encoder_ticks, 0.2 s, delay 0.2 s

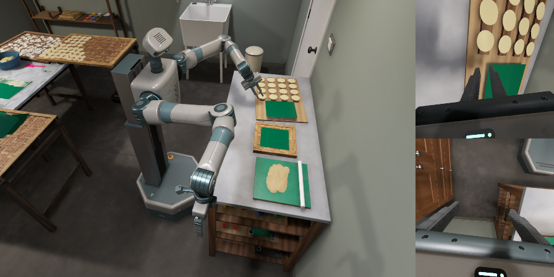R joints 105 4 87 90 76 92 86, 496 -636 1050, 0 0 -100, 0 100 0, 128. L joints 88 64 -90 125 57 -83 0, 608 373 943, 49 16 -86, 76 40 51, 23. Torso joints 669. Base. Camera 637 -1054 1971, -19 66 -72, 96 26 -1
3237,2089,3042,3067,2907,3093,3029,128,3048,2779,1019,3475,2697,1103,2045,23,669,0,0,2048

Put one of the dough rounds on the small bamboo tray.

3235,2089,3043,3066,2909,3091,3031,128,3006,2944,996,3510,2615,1278,1801,16,670,0,0,2048
